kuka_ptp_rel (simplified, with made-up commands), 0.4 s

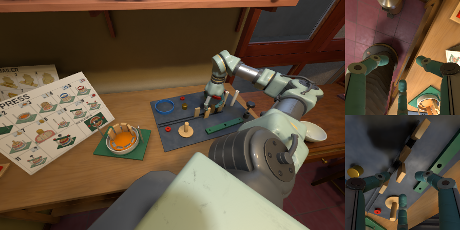R joints 120 105 -116 105 -135 117 -9, 268 -599 115, 0 1 -100, -88 48 0, 56, tips 0 -36 146, 31 18 147, -31 18 146. L joints 95 54 -82 105 -128 125 19, 472 294 219, 0 0 -100, 98 18 0, 60, tips 0 38 147, 33 -19 147, -33 -19 146. Torso joints 371. Base. Head -49 46. Camera 77 -62 587, 45 -52 -72, -76 -65 0

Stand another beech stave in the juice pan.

R: PTP_REL {A1 0.15, A2 0.08, A3 -5.30, A4 0.08, A5 1.49, A6 -6.91, A7 3.75}
R: GRIP(19.0)
R: SET_thumb({thumb_x 0.0, thumb_y 12.8, thumb_z 0.0})
R: SET_index({index_x -11.9, index_y -6.6, index_z 0.1})
R: SET_middle({middle_x 10.9, middle_y -6.6, middle_z 0.1})
L: GRIP(60.3)
